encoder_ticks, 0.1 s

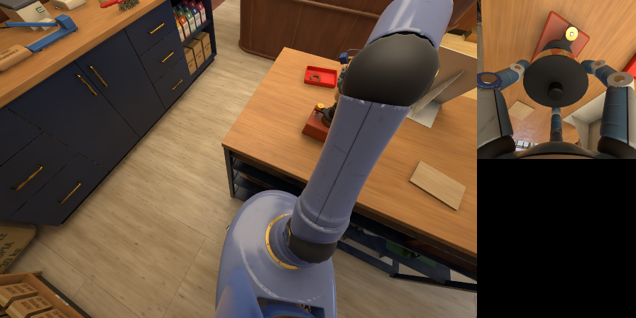R joints -6 25 -36 76 15 83 -5, 520 -151 218, 0 1 -100, 91 -41 -1, 84, tips 0 -53 147, 43 23 147, -41 23 146. Torso joints 462. Base. Head 8 62. Camera 4 160 628, 47 6 -88, 14 -99 0
1979,2335,1640,2918,2217,2995,1994,84,0,-53,147,43,23,147,-41,23,146,462,0,0,2048,2138,2753

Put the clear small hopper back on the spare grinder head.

1978,2335,1640,2922,2217,2990,1994,69,0,-43,146,26,15,144,-24,16,143,462,0,0,2048,2136,2752
